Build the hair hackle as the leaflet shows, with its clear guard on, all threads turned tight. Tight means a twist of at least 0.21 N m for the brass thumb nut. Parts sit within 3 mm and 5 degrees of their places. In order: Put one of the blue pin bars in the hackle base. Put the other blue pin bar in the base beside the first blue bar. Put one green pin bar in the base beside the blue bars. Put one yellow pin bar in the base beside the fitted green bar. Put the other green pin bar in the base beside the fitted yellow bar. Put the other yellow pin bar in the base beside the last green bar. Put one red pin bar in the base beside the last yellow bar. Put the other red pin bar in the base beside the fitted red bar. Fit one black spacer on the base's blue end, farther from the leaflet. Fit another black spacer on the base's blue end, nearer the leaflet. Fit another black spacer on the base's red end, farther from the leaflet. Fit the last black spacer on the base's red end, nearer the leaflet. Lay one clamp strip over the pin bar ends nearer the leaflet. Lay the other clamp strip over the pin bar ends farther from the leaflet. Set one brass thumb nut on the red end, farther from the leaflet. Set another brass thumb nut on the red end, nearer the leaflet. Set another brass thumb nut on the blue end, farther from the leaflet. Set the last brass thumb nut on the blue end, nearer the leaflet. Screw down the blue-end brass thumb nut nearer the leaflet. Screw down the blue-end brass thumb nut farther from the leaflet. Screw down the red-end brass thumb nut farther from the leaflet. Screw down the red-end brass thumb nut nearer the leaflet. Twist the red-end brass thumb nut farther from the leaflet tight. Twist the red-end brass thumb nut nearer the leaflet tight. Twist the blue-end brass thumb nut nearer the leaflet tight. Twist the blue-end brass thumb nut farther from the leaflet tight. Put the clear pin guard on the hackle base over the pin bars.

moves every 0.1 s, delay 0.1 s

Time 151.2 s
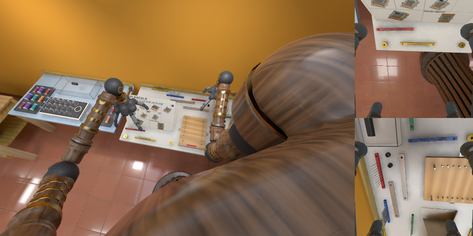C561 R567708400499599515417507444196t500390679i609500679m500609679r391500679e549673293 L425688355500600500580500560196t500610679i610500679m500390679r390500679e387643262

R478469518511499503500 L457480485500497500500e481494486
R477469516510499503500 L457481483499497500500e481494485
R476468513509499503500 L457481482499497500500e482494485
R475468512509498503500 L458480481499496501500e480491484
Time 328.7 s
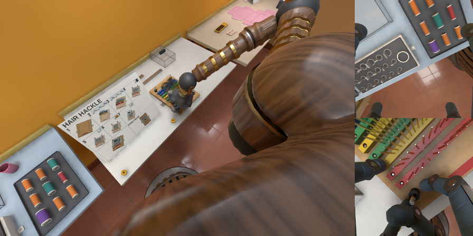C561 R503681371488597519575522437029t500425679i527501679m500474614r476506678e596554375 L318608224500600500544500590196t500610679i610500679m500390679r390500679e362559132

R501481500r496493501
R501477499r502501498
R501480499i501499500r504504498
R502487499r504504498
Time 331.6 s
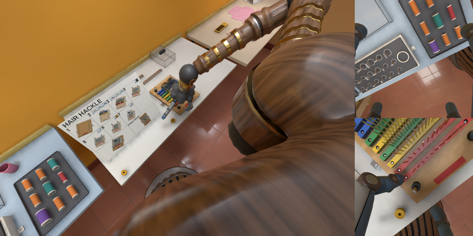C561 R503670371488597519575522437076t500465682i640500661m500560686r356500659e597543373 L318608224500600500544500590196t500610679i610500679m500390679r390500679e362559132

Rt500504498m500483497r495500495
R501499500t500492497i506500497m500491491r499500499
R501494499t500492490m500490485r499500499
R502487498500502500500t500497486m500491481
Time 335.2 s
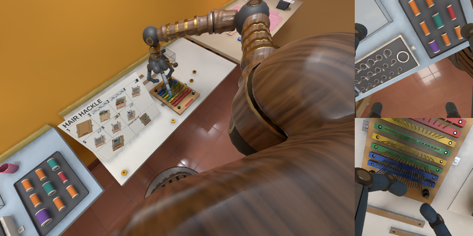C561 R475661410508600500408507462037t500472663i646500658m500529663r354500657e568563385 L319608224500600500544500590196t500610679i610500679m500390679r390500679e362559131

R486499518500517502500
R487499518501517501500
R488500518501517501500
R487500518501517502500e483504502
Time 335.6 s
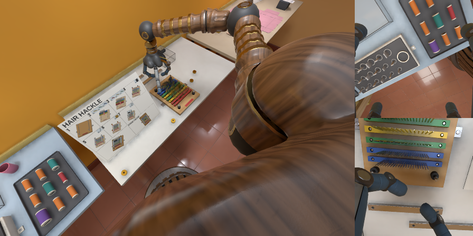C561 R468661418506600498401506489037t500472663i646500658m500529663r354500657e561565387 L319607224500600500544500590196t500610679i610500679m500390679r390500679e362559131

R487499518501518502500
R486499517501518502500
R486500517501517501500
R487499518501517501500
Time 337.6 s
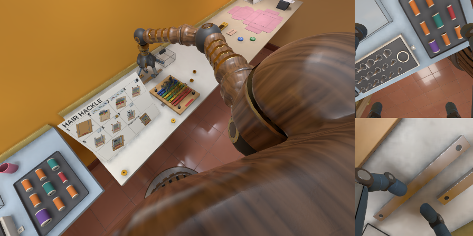C561 R449682442500600500423500564037t500472663i646500658m500529663r354500657e533581386 L319607224500600500544500590196t500610679i610500679m500390679r390500679e363559131

R502522499
R501518499e490509497
R501511499
R501504499
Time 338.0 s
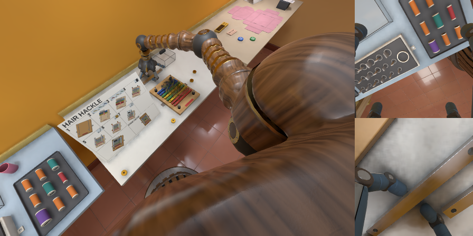C561 R449691442500600500423500564037t500472663i646500658m500529663r354500657e530586384 L319607224500600500544500590196t500610679i610500679m500390679r390500679e363559131

hold
Rm500500501
hold
Rt500502501m500498501
Rt500504501m500496501
Rm500495500
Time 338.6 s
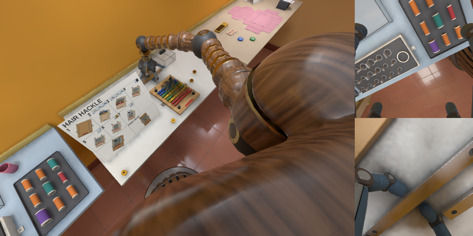C561 R449691442500600500423500564036t500472662i646500658m500528662r354500657e530587385 L319607224500600500544500590196t500610679i610500679m500390679r390500679e363559131

Rt500504500m500495500
Rt500504500m500495500
Rt500504500m500495500
Rt500501501m500496501
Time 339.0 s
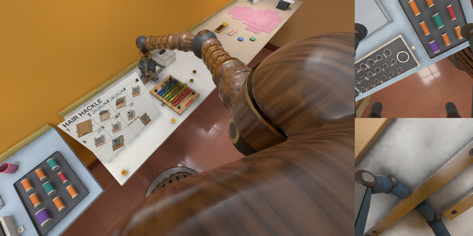C561 R449691442500600500423500564025t500478662i646500658m500522662r354500657e530587385 L319607224500600500544500590196t500610679i610500679m500390679r390500679e363559131

Rt500499500m500499500
Rt500506496i496500503m500491494r503500503
Rt500512491i493500506m500482486r507500506
Rt500517487i492500506m500476480r507500506
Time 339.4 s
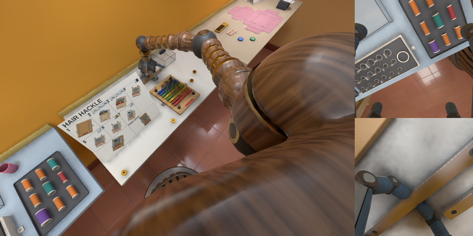C561 R449692442500600500423500564019t500480662i644500659m500519662r355500658e530587385 L319607224500600500544500590196t500610679i610500679m500390679r390500679e363559131

R502500500t500515489i492500506r508500506
Rt500515489i492500506r508500506
Ri492500506r508500506
Rt500515489r508500506
R501500499
R501497499i492500506r508500506
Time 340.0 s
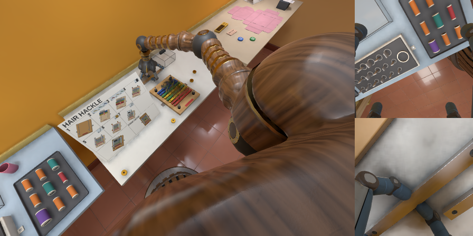C561 R449691442500600500423500564018t500481661i638500664m500519661r361500663e530587385 L319607224500600500544500590196t500610679i610500679m500390679r390500679e363559131

R501493500
R501488500i492500505r508500506
R501482499i492500505r508500506
R502478499
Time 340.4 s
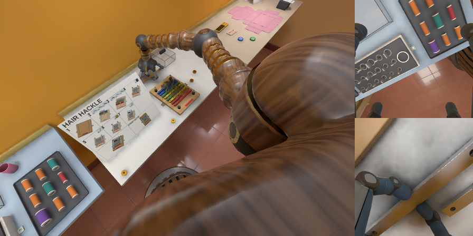C561 R449689442500600500423500564018t500481661i636500666m500519662r363500665e531585385 L319607224500600500544500590196t500610679i610500679m500390679r390500679e363559131

R502478500
R501482500t500516488i492500505m500476481
R501489499
R501495499
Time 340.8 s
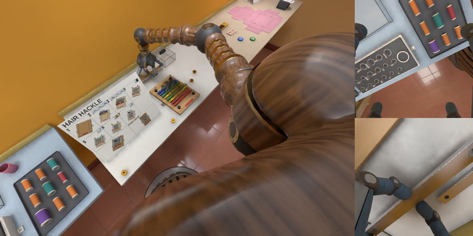C561 R449680442500600500423499564018t500481662i634500667m500518662r365500667e534581386 L319607224500600500544500590196t500610679i610500679m500390679r390500679e363559131

hold
hold
R501492499500499500500e495494501
R500483499
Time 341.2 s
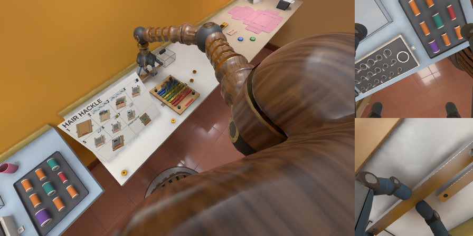C561 R449679441500600500423500564018t500481663i634500667m500518662r365500667e534581386 L319607224500600500544500590196t500610679i610500679m500390679r390500679e363559131

R498473496500497500500
R496470491500493500500
R495478485500488500500
R497490481500484501500e505493501
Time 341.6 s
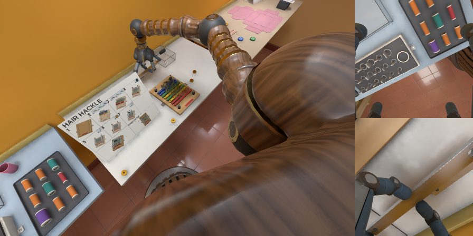C561 R447668439500600501418499557018t500481663i634500667m500518662r365500667e535574387 L319607224500600500544500590196t500610679i610500679m500390679r390500679e363559131

R503496479500483501500t500516486i492500505e511494501
R510497479500483501500
R515498478500482501500
R517497478500482501500
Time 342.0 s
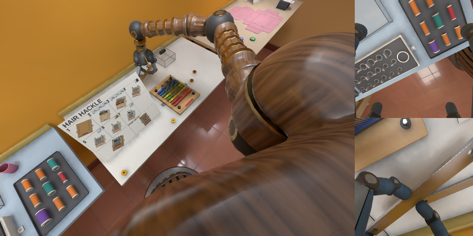C561 R449667430498600501406498534018t500481662i633500667m500518662r365500667e542571388 L319608224500600500544500590196t500610679i610500679m500390679r390500679e363559131

R518497478500482500500e522497499
R519498478499482500500e520496499
R519498478499483501500e520496499
R519498479499483501500
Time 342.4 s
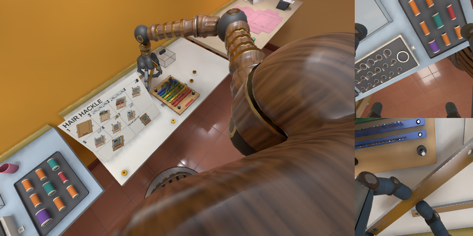C561 R456666420497600501400497506018t500481662i633500667m500518662r365500667e553570387 L319608224500600500544500590196t500610679i610500679m500390679r390500679e363559131

R519497479500482501500
R519498479500482501500
R520498478499483500500
R520498478499483500500e519497496
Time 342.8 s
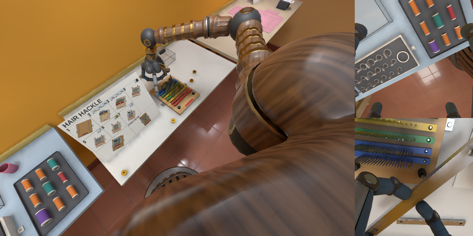C561 R464665410496600500403496478018t500481662i633500667m500518662r365500667e564569386 L319607224500600500544500590196t500610679i610500679m500390679r390500679e362559131

R519498479499482501500e518496496
R519498479499482501500e517495496
R519498478499483500500
R519496479499483500500
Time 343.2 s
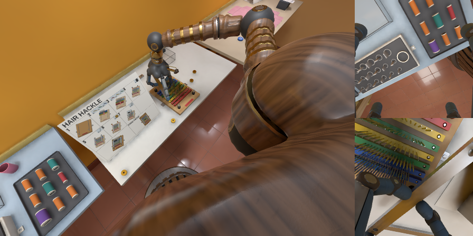C561 R472665401495600498413495452018t500481662i633500667m500518662r365500667e574566384 L319607224500600500544500590196t500610679i610500679m500390679r390500679e362559131

R519498479499482501500
R518499479499483501500
R516499481499485500500e511496496
R514500486499488500500e507497497
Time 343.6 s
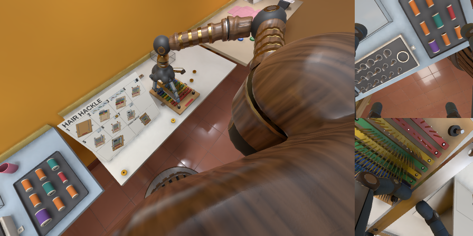C561 R480664391495600496428494430018t500481662i633500667m500518662r365500667e583565381 L319607224500600500544500590196t500610679i610500679m500390679r390500679e362559131

R508505491499493500500e505503498
R504508496e499506500
R502505499e497503501
hold
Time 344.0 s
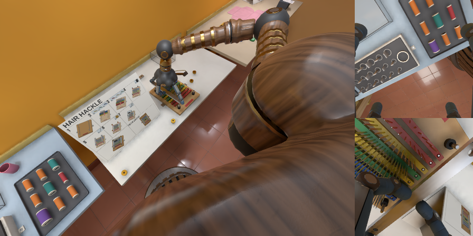C561 R483667388495600495435493424018t500481662i633500667m500518662r365500667e585566380 L319608224500600500544500590196t500610679i610500679m500390679r390500679e362559131

hold
R501499499
R501500499
R500503499
R500507499
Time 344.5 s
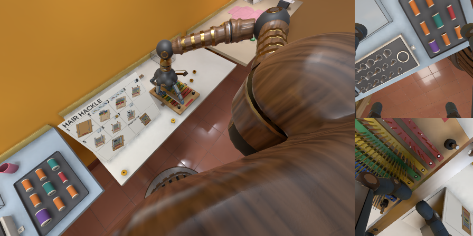C561 R483667388495600495435493424018t500481662i633500667m500518662r365500667e585566380 L319608224500600500544500590196t500610679i610500679m500390679r390500679e362559131

R501511499
R501513500
R501511500
R501508499
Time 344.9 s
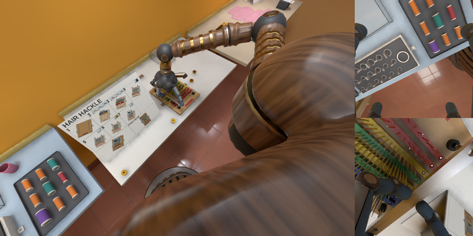C561 R482672388495600495435493424018t500481662i633500667m500518662r365500667e585569380 L319608224500600500544500590196t500610679i610500679m500390679r390500679e362559131

R502504499
hold
R501499500
hold
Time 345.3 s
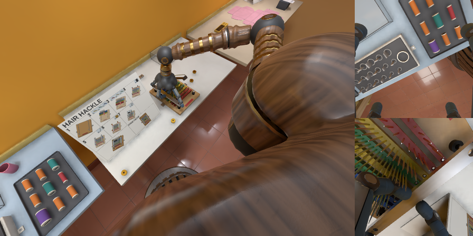C561 R483675388495600495435493424018t500481662i633500667m500518662r365500667e584571380 L319608224500600500544500590196t500610679i610500679m500390679r390500679e362559131

hold
R502502500
R502505500501500501500
R501506500
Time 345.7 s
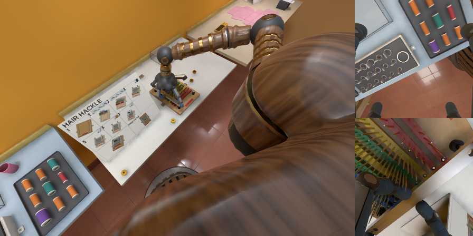C561 R483675388495600495435493424018t500481662i633500667m500518662r365500667e584571380 L319608224500600500544500590196t500610679i610500679m500390679r390500679e362559131

R501507499e497502501
R501510499
R501511500
R501509500
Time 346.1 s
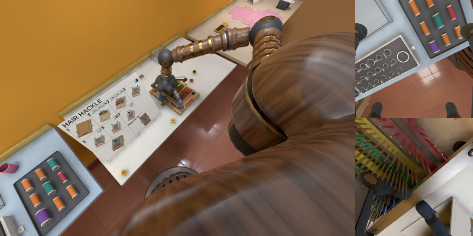C561 R482679388494600496435493424018t500481662i633500667m500518662r365500667e584573380 L319607224500600500544500590196t500610679i610500679m500390679r390500679e362559131

R501506500
hold
hold
hold
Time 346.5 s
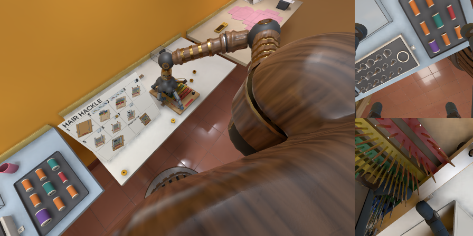C561 R482682388494600496435493424018t500481662i634500667m500519662r365500667e584575380 L319608224500600500544500590196t500610679i610500679m500390679r390500679e362559132

R501502499t500513490i494500504m500481486r502500501
Rt500505497i498500501m500493496r501500501
Rt500499500i499500500m500501500r501500500
Rt500498500i499500500r502500501
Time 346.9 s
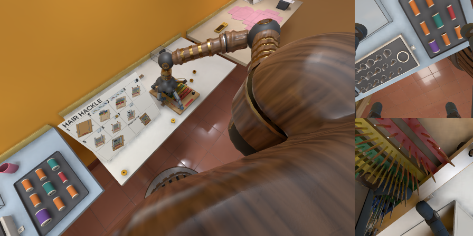C561 R482682388495600496435493424018t500481662i634500667m500519662r365500667e583575380 L318608224500600500544500590196t500610679i610500679m500390679r390500679e362559132

Rt500498500i499500501m500502500
Rt500497500m500503500r502500502
Rt500494500i501500500m500507500r499500500
Rt500493501i506500496m500508501r495500497
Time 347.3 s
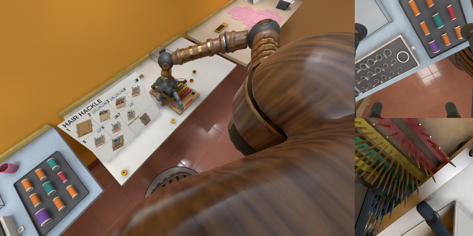C561 R482682388495600496435493424022t500479662i635500666m500521662r365500666e584575380 L319608224500600500544500590196t500610679i610500679m500390679r390500679e362559132

Rt500493501i509500493m500505501r492500493
R502500500i509500493r492500493
Rt500496501r493500494
hold
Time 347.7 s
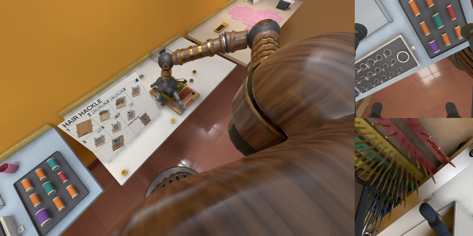C561 R482682388495600496435493424036t500472662i643500660m500527663r358500661e584575380 L319607224500600500544500590196t500610679i610500679m500390679r390500679e362559132

Rt500498501r498500498
Rt500499501
hold
R501499500t500498502m500501500
R501493500
R501485500
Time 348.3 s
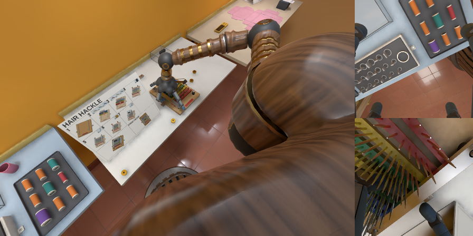C561 R482682388495600496435493424037t500471663i646500658m500527663r354500658e584575380 L319608224500600500544500590196t500610679i610500679m500390679r390500679e362559132

R501475499
R500466500t500501500e503478501
R495461506500504500500t500501499e496476503
R489463514500508500500t500502499e490481505 Le498498502
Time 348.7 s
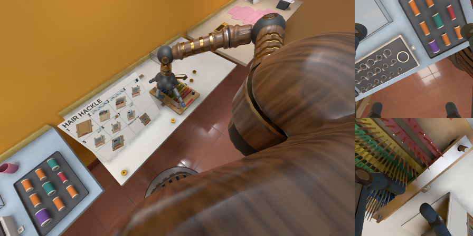C561 R482671388494600496435493424039t500469664i646500658m500528663r354500658e585569380 L319607224500600500544500590196t500610679i610500679m500390679r390500679e362559131

R481477522499512500500t500502499e479491508
R475493528499516499500
R472499531500518499500
R472499531501518500500
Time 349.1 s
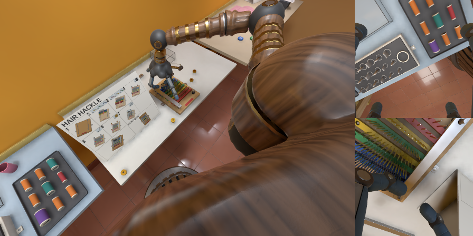C561 R474660398495600496422494438037t500471663i646500658m500528663r354500657e577562383 L318606224500600500544500590196t500610679i610500679m500390679r390500679e362558132

R474500531501517500500e466502508
R474500530501517499500
R473500530502518499500
R473500531502518500500
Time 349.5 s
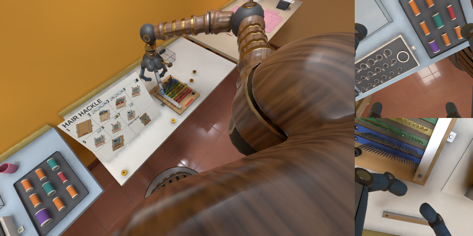C561 R462661411496600498408495461037t500472663i646500658m500528663r354500657e563565386 L319607224500600500544500590196t500610679i610500679m500390679r390500679e362558131

R473499532501517500500e463505503
R473500531501517500500e460503502
R473500530501518500500e457505501
R474500530501518499500e457506498
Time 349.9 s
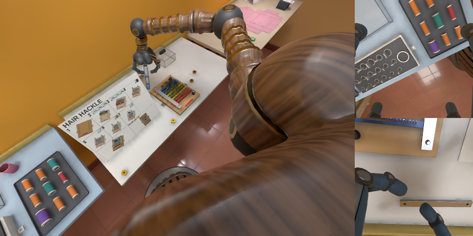C561 R449661425496600499401496488037t500472663i646500658m500528663r354500657e546568388 L319608224500600500544500590196t500610679i610500679m500390679r390500679e363559131

R473499529501517499500e453507496
R473499526501517500500e454507494
R474500517501518500500e456505493
R474500507502518499500
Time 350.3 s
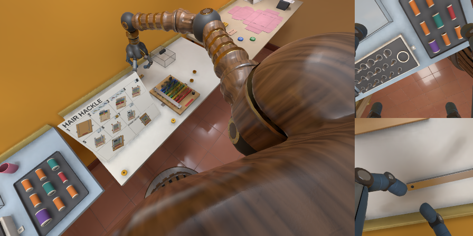C561 R436661438498600499401498515037t500472663i646500658m500528663r354500657e527570386 L319607224500600500544500590196t500610679i610500679m500390679r390500679e363558131

R473499494502517499500
R474499483501517500500
R475500474500517500500
R475503470500517500500e480501494
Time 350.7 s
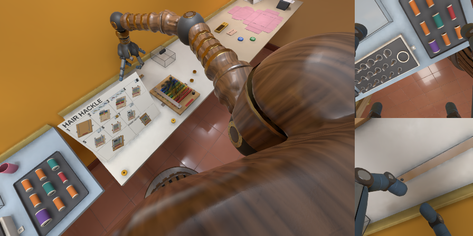C561 R424661437499600500409499542037t500472663i646500658m500528663r354500657e514571383 L319607224500600500544500590196t500610679i610500679m500390679r390500679e363558131

R480516474500514500500e478507494
R486530481500510500500e481517492
R493536490e485523492
R499533497500501500500e487521492
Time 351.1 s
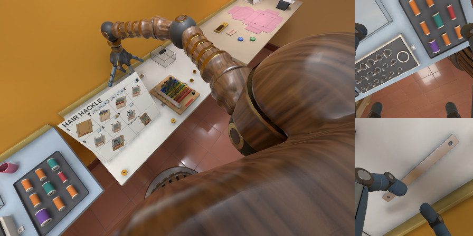C561 R415668426500600500421500561037t500472663i646500658m500528663r354500657e507574381 L319608224500600500544500590196t500610679i610500679m500390679r390500679e363558131

R502525500
R502515500
R502506499
hold
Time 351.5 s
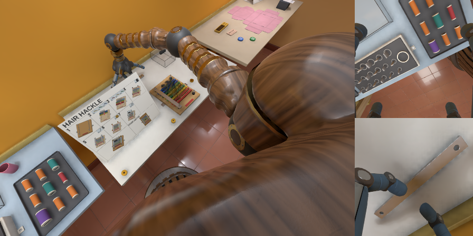C561 R414680425500600500421500562037t500472663i646500658m500528663r354500657e504581379 L319607224500600500544500590196t500610679i610500679m500390679r390500679e363558131

hold
R501499500
R501500500
R501505500
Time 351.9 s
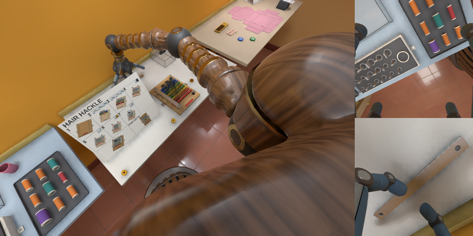C561 R414681425500600500421500562037t500472663i646500658m500528663r354500657e504581379 L319608224500600500544500590196t500610679i610500679m500390679r390500679e363558131

R502512500
R503519499
R502522499
R502517500
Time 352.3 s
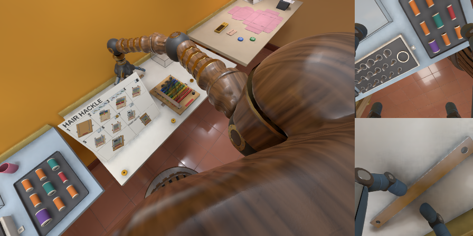C561 R414687425500600500421500562037t500472663i646500658m500528663r354500657e503585378 L319608224500600500544500590196t500610679i610500679m500390679r390500679e363558131

R501511499
R501504499
hold
hold
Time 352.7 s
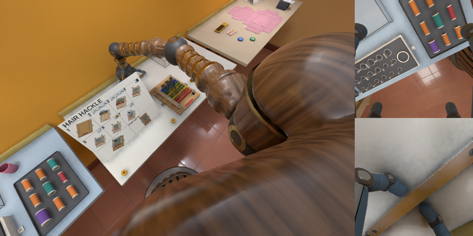C561 R414691426500600500421500562036t500472662i646500658m500528662r354500657e501588376 L319608224500600500544500590196t500610679i610500679m500390679r390500679e363558131

hold
Rt500504500m500496500
hold
Rt500504500m500496500
Rt500504501m500496501
Rt500504501m500496501
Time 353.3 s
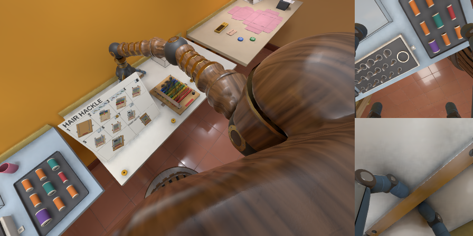C561 R414692425500600500421500562029t500476662i646500658m500524662r354500657e501588376 L319608224500600500544500590196t500610679i610500679m500390679r390500679e363558131

Rt500504501m500496501
Rt500499500m500495500
Rt500502498m500496497
Rt500509493i497500503m500486490r506500505
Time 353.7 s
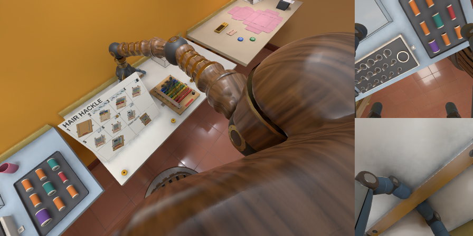C561 R414691426500600500421500562021t500479663i646500658m500520663r354500657e501588376 L319608224500600500544500590196t500610679i610500679m500390679r390500679e363558131

Rt500516489i493500506m500479483r508500506
Rt500517488i492500507m500477481r508500506
Ri492500506r508500506
Ri492500506m500476481r508500506
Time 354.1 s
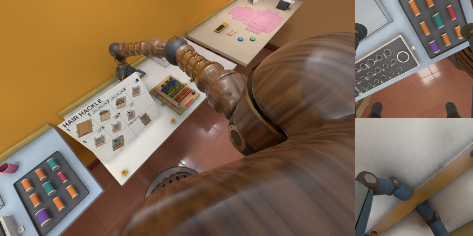C561 R414692425500600500421500562018t500481661i641500662m500519661r361500663e501588376 L319607224500600500544500590196t500610679i610500679m500390679r390500679e363558131

Ri492500506
Ri492500506r508500505
R502498500i492500506r508500505
R502495500
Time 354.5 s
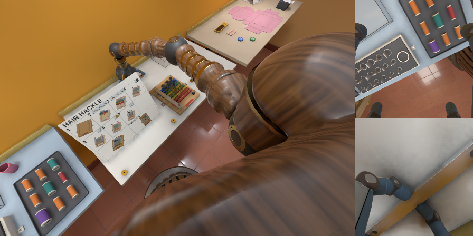C561 R414691425500600500421500562018t500482661i638500664m500519662r364500665e501588376 L319608224500600500544500590196t500610679i610500679m500390679r390500679e363558131

R501490500i492500506r508500505e497493500
R501484499e499490502
R501479499i492500506r508500505e501489502
R502478499t500516488i494500504m500475480r508500505e500490502
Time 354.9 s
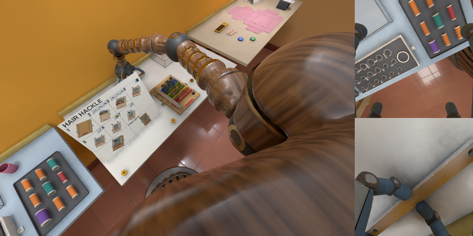C561 R414686425500600501421500562018t500482662i635500667m500519662r366500666e502585377 L319607224500600500544500590196t500610679i610500679m500390679r390500679e363558131

R502479500e499491502
R501485500e497495500
R501492500e497498498
Re495500498
